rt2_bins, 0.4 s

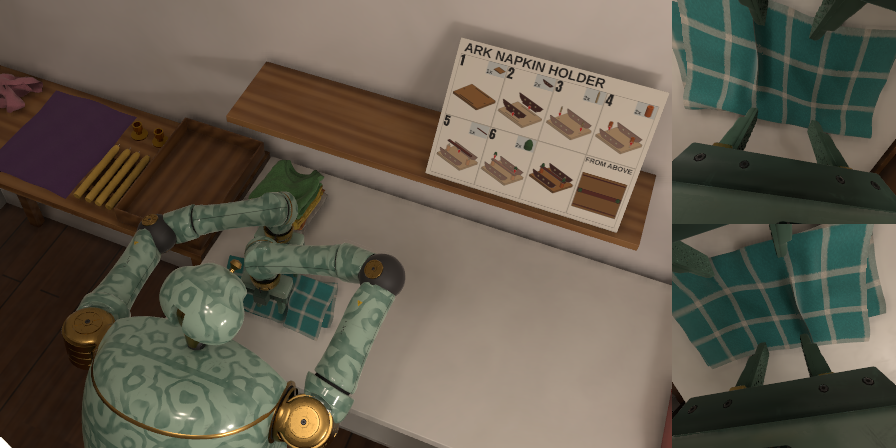R 460 -4 40, 8 0 -100, 4 -100 0, 45. L 569 20 39, -5 -1 -100, -4 100 -1, 70. Base. Camera -445 -531 1648, 58 23 -78, 38 -93 1

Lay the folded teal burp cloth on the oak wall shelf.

0 128 127 121 128 128 150 172 127 127 120 128 128 150 108 128 128 128
